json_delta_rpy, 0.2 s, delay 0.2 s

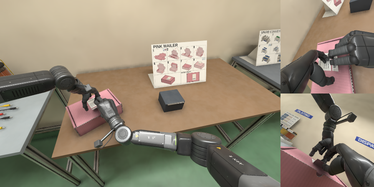R 491 212 111, 70 54 -47, 37 29 88, 15, tips 15 31 124, 24 62 125, 6 62 126, -10 40 66, -22 39 60. L 505 257 100, -18 9 -98, -91 37 20, 57, tips 15 -11 124, 24 -83 125, 6 -83 125, -10 -41 66, -22 -39 59. Base. Head 0 42. Camera 82 2 574, 73 0 -68, 0 -100 0

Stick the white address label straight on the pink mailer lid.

{"right": {"position": {"x": -10.5, "y": -14.9, "z": 5.1}, "grip": 0.47, "thumb": {"thumb_x": -0.1, "thumb_y": -11.1, "thumb_z": 0.0}, "index": {"index_x": 0.0, "index_y": 11.3, "index_z": 0.0}, "middle": {"middle_x": 0.0, "middle_y": 11.3, "middle_z": 0.0}}, "left": {"position": {"x": -0.8, "y": -1.1, "z": 0.0}, "grip": 0.61}}
